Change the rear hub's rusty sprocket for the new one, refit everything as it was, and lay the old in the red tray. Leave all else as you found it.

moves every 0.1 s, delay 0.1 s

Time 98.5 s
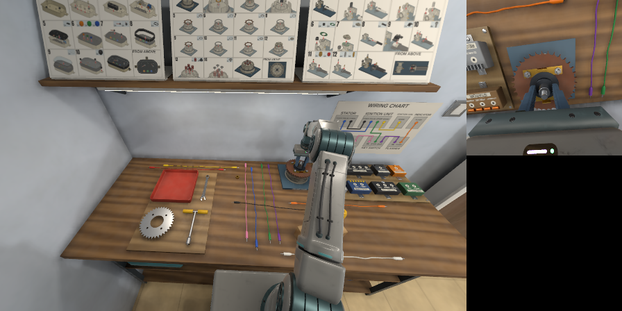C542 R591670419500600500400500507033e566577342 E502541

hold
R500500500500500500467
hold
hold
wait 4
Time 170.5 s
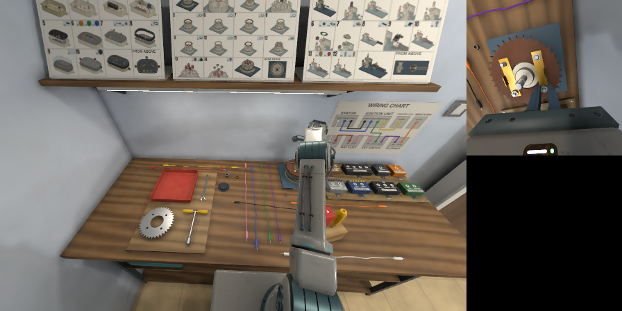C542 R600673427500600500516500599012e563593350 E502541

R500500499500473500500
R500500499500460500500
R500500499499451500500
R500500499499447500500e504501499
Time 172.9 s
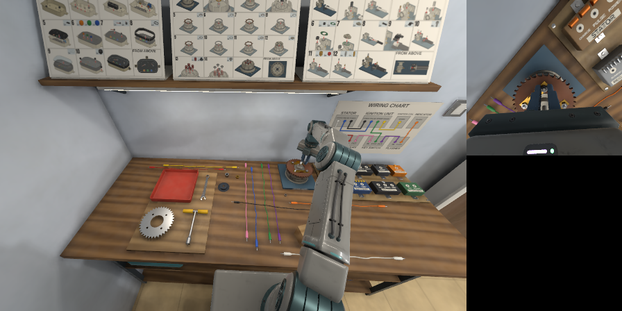C542 R599673427500600500574500432012e578592344 E502541

R501500500500500500500
hold
hold
R501500500500503500510
R501500500500507500506
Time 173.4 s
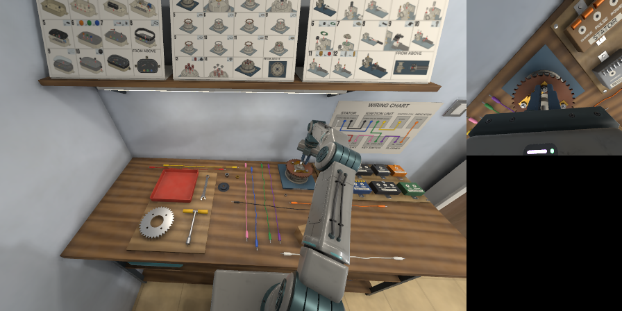C542 R599673427500600500577500436012e578592344 E502541

R500500500500516500500
R499500500500527500500
R499500500500539500500
R500500500500548500500
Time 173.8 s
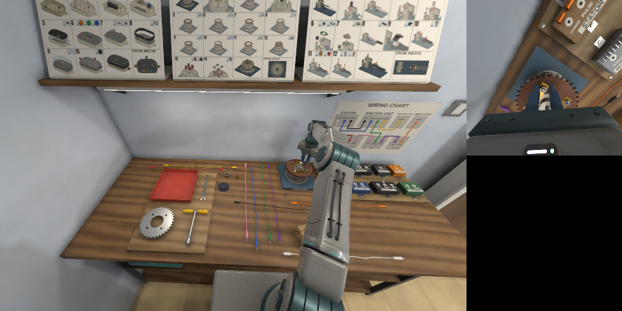C542 R599673427500600500554500416018e577592344 E502541

R500500500500552500500
R500500500500553499500
R500500500500553499500
R500499500500552500500
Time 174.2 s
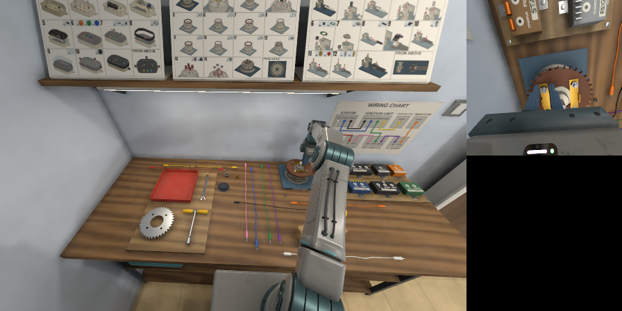C542 R599673427500600500480500402018e574592345 E502541

R500499500500552500500
R500500500500553500500
R500500500500553500500
R500500500500552500500
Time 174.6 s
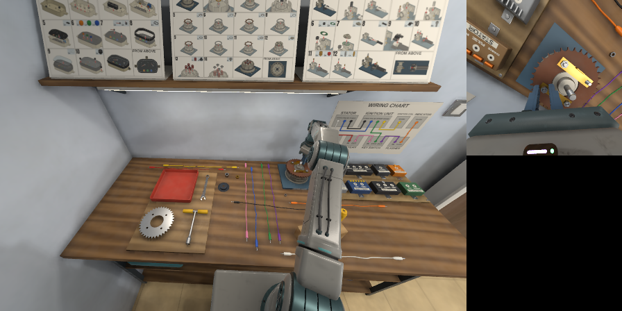C542 R599673427500600500417500444018e571592346 E502541

R500500500500552499500
R500500500500553499500
R500500500500553500500
R500500499500552500500
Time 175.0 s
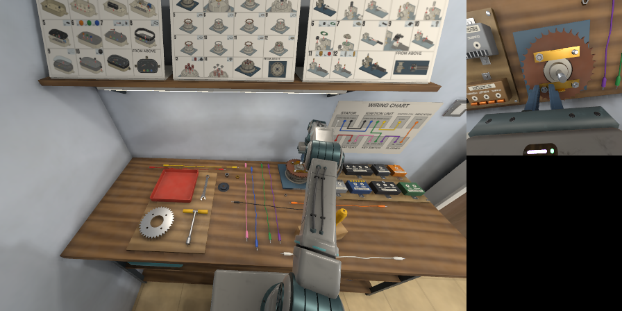C542 R600673427500600500402500519018e568592348 E502541

R500500499500552500500
R500500500500553500500
R500500500500553500500
R500500500500551500500
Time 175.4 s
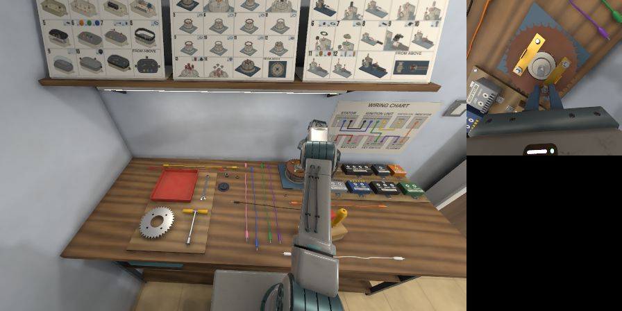C542 R600673427500600500435500576018e566592349 E502541

R500500500500545499500
R500500500500537499500
R500500500501529500500
R500499500501522500482
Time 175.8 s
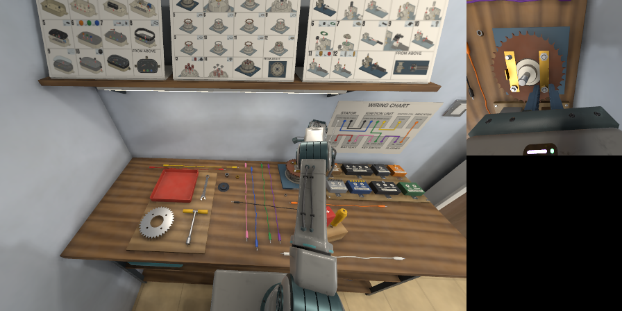C542 R599673427500600500502500600018e563593350 E502541

R501499500
R500499499500498500500
R500499500500485500500
R500499499499473500500
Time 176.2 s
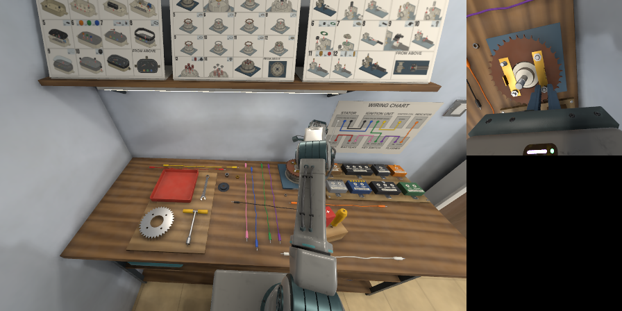C542 R599673427500600500511500599012e563593350 E502541

R500499499500460500500
R500499499500452500500
R500499499499448500500e504500499
R500499499499447500500
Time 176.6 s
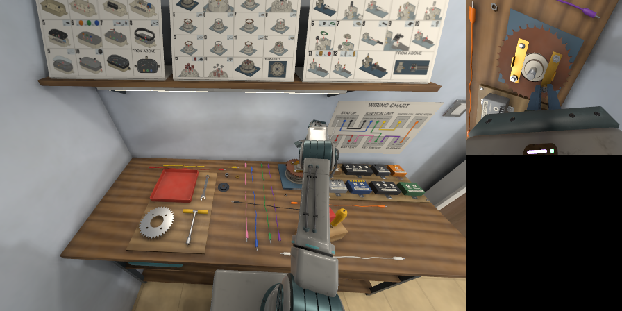C542 R599673427500600501452500588012e564592349 E502541

R500499499499447500500
R500499499499447500500
R500499499499447501500
R500499499499447501500
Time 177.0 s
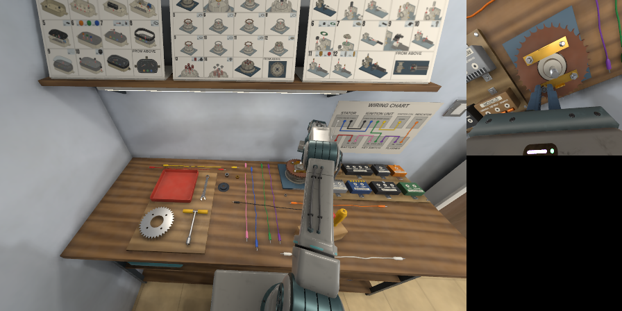C542 R599673427500600500407500538012e567592348 E502541

R500499499500447500500
R500499499500447500500
R500500499500447500500
R500500499500447500500
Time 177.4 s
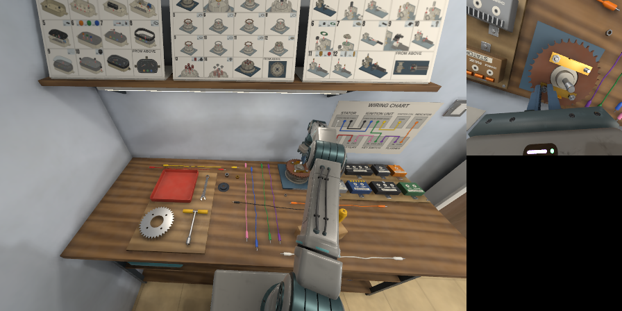C542 R599673427500600500412500452012e570592347 E502541

R501500499499448500500
R501500499499448500500
R501500499500447500500
R501500499500447500500
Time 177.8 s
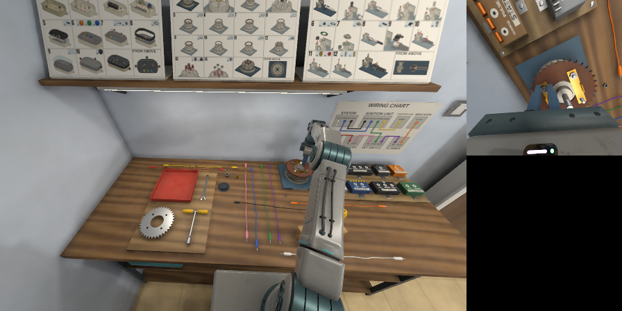C542 R599673427500600500471500404012e573592346 E502541

R501500499500447500500
R500500499500447500500
R500500499499447500500
R500500499499451500500
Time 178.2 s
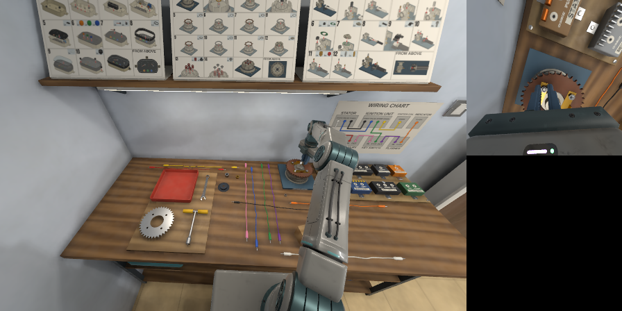C542 R599673427500600501538500408012e576592344 E502541

R500500500500469500500
hold
R500500500500498500500
hold
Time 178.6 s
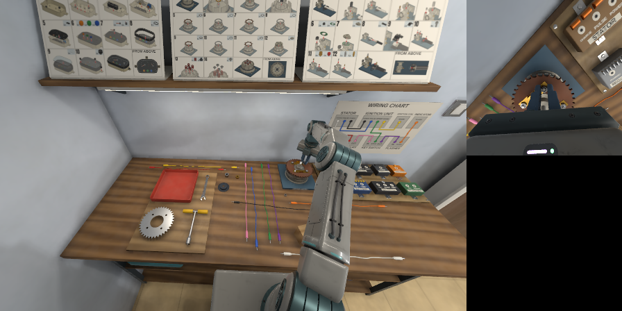C542 R599673427500600500576500435012e578592344 E502541

hold
R500492500
R500483500500501500500
R497471499500503500500
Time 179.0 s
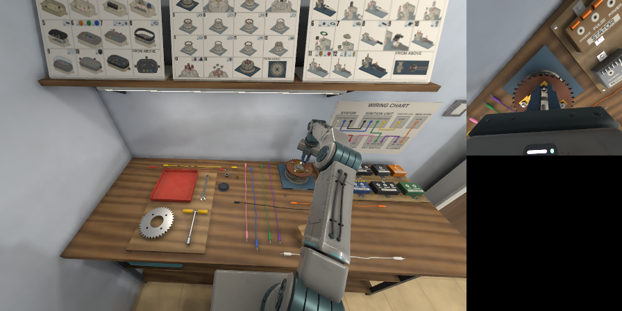C542 R599671427500600500576500435012e578592344 E502541

R491464498500506500500
R481461496500512500500
R471465494500519500500
R461474491500526500500
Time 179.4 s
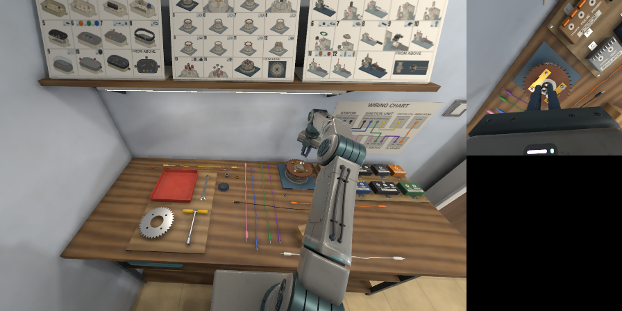C542 R594656426500600501567500426012e575583341 E502541

R453484490500531501500
R449493489500536501500
R448500489499541500500
R448506488499545500500
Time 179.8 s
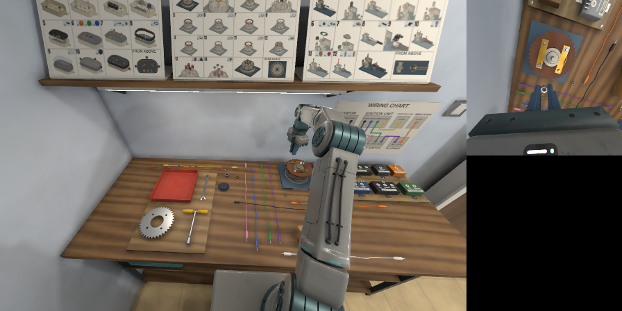C542 R574650421500600500524501403012e565569337 E502541

R448510488500548500500e463483496
R450514488500550500500e462486497
R450516488500551500500e463491498
R451519488500552500500e463494499
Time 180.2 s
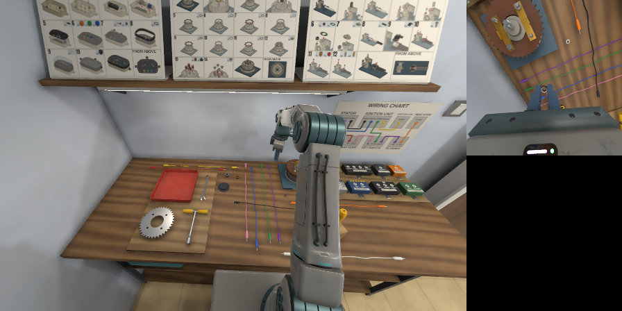C542 R552655416500600500455500411012e550562335 E502541

R452521488500552500500
R453523488500550500500
R454525488500549500500
R456527489500547500500
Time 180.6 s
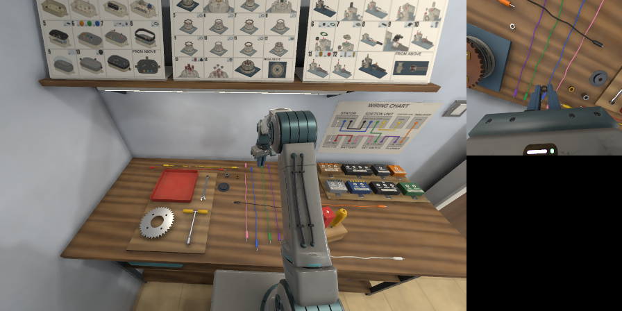C542 R532665410500600500406500466012e534560335 E502541

R457529489500544500500
R458533489500539500500
R461535490501534500500
R467536491500529500500
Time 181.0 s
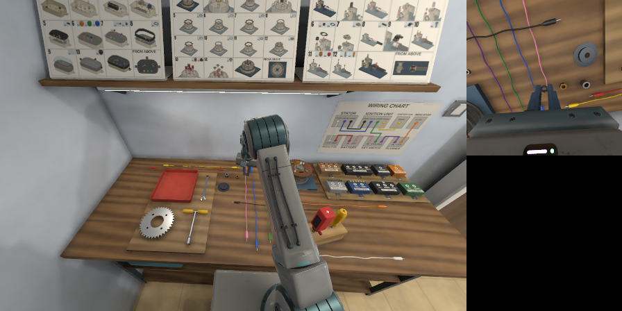C542 R513678405500600500404500527012e519565335 E502541

R474535493500523500500
R484531495500515500500
R493524498501509500500
R498516499
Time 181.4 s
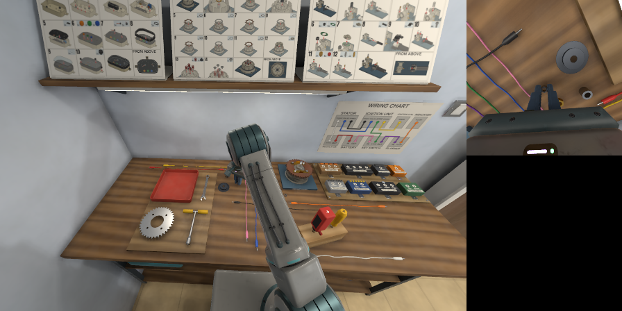C542 R504692402500600500416500554012e509573338 E502541

R500511499500501500500
R500506500
hold
hold
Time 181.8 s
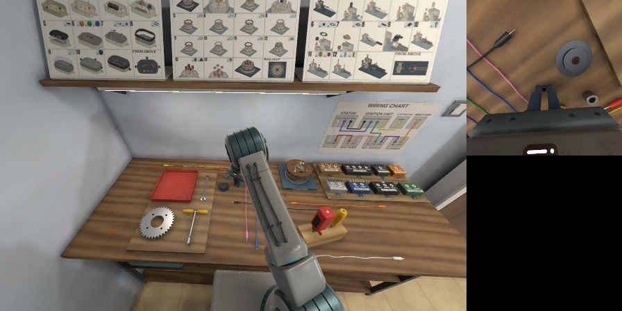C542 R503696402500600500417500556012e507576339 E502541

R500502500500500500514
hold
hold
hold
R500497500
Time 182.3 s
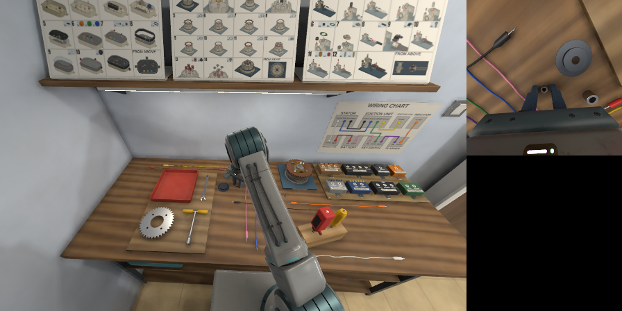C542 R503696402500600500417500556026e507576339 E502541

R501489500
R506478501500503500494
R514467502500507500500
R525462503500513500500
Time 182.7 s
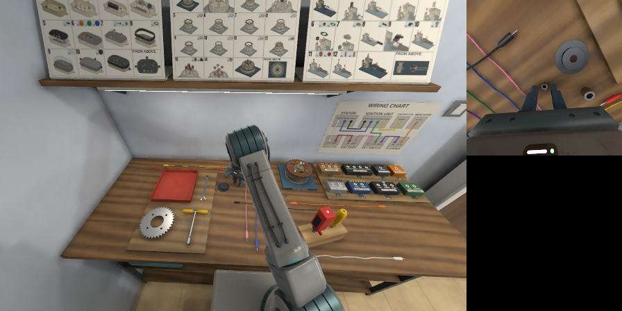C542 R504691402500600500418500558021e508573338 E502541

R534461504500519500500
R540463504500525500500
R544466505500530500500
R547469505500535500500
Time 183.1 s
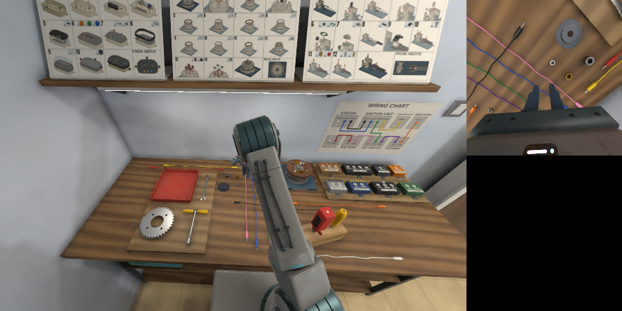C542 R517675404500600500436500577020e513564333 E502541

R548472505500539500500
R549474504500542500500
R550476504500544500500e508502503
R551479505500546500500e509505506
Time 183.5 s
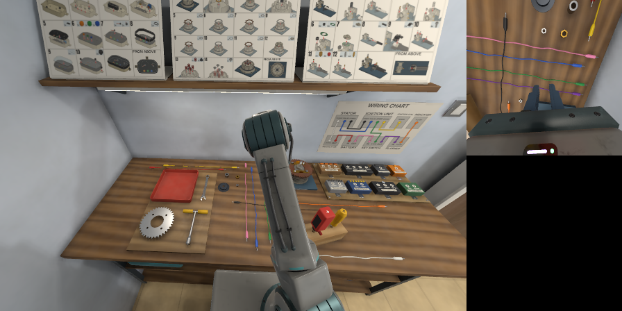C542 R538663406500600500488500599020e519561332 E502541

R551482504499546500500
R553484504499546500500
R555487503500546499500
R555491503500544499500
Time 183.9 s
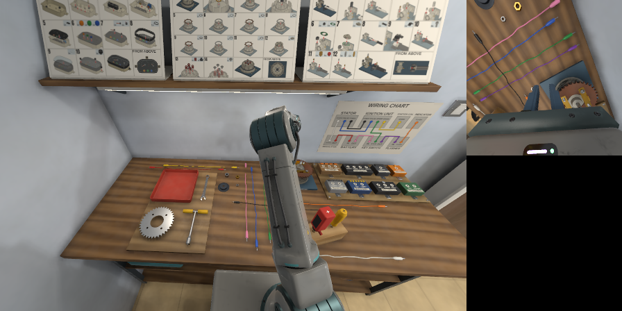C542 R560654409499600500553501585020e524563336 E502541

R555497503500541500500
R554505503500538500500
R551514502500535499500
R543524502500530499500
